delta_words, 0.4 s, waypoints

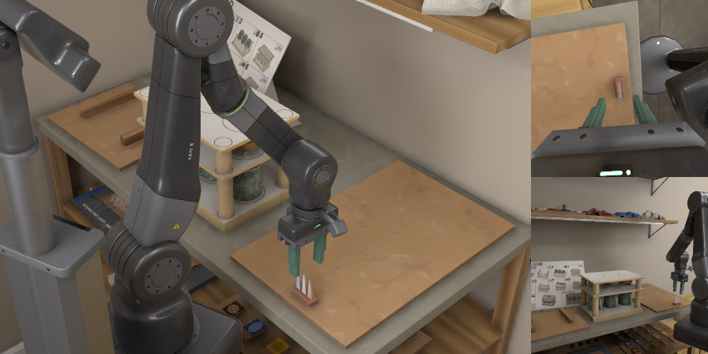R 84 1038 1164, 0 100 0, -78 0 -62, 50. Base. Camera 1142, 0 58 81, 100 -1 0

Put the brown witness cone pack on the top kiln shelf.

R left 1 down 78 near 1 tipaway 0 B500500500
